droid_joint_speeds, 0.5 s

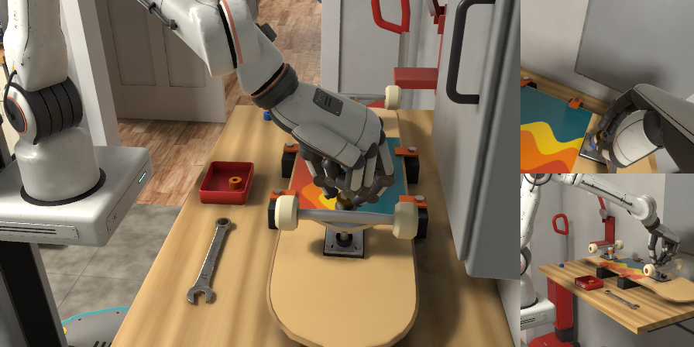R joints 30 11 103 28 46 -58, 640 -197 142, 6 20 -98, 99 -11 3, 20, tips 21 46 176, 34 87 178, 9 87 178, -14 58 90, -31 57 80. Torso joints 492. Base. Camera 647 -903 573, -16 85 -50, 99 16 -4

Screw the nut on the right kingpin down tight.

[0.19, 0.46, -0.54, -0.01, 1.15, -1.66, 0.86, 0.000, 0.000, 0.000, 0.000, 0.000, 0.000, 0.000, 0.000, 0.000, 0.000, -0.001, 0.006, 0.000, 0.000, 0.006, 0.000, 0.000, 0.000, 0.000]
